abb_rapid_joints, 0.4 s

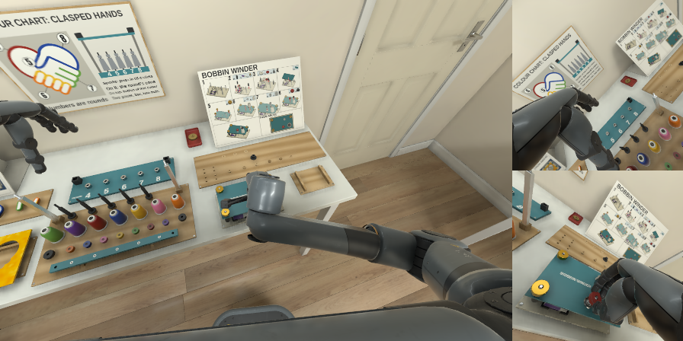R joints 25 36 -64 123 2 -88 76, 457 -29 85, 0 0 -100, 100 0 0, 12, tips 9 33 122, 25 63 125, 6 61 124, -14 42 57. L joints 3 58 22 130 59 -96 24, 481 400 324, 0 1 -100, -100 -1 0, 96, tips 17 13 122, 29 -106 123, 6 -107 125, -18 -107 121. Torso joints 703. Base. Head -5 52. Camera 126 -5 644, 61 -5 -79, -9 -100 0
T_ROB_R: MoveAbsJ [25.2,35.8,-63.7,122.9,2.0,-88.0,75.6], vmax, fine, tool0;
T_ROB_R: g_MoveTo 12.3;
T_ROB_R: Set_thumb [9.4,33.1,122.0];
T_ROB_R: Set_index [24.9,62.5,125.0];
T_ROB_R: Set_middle [5.6,61.1,123.5];
T_ROB_R: Set_ring [-13.5,42.3,56.6];
T_ROB_L: MoveAbsJ [2.8,57.7,22.2,130.5,58.7,-95.6,23.9], vmax, fine, tool0;
T_ROB_L: g_MoveTo 96.0;
T_ROB_L: Set_thumb [16.9,12.6,122.0];
T_ROB_L: Set_index [29.1,-106.0,123.5];
T_ROB_L: Set_middle [5.6,-106.9,124.6];
T_ROB_L: Set_ring [-18.0,-107.0,121.0];
Set_torso [702.7];
Set_base [0.0,0.0,0.0];
Set_head [-4.9,51.9];

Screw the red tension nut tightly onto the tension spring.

T_ROB_R: MoveAbsJ [25.7,34.1,-64.1,122.0,1.3,-90.6,76.9], vmax, fine, tool0;
T_ROB_R: g_MoveTo 0.4;
T_ROB_R: Set_thumb [29.5,78.4,93.6];
T_ROB_R: Set_index [23.0,33.2,110.6];
T_ROB_R: Set_middle [5.6,41.9,113.3];
T_ROB_R: Set_ring [-13.5,43.1,56.7];
T_ROB_L: MoveAbsJ [2.6,57.5,22.4,130.0,58.7,-95.4,23.4], vmax, fine, tool0;
Set_base [0.0,0.0,-0.1];
Set_head [-5.1,51.9];
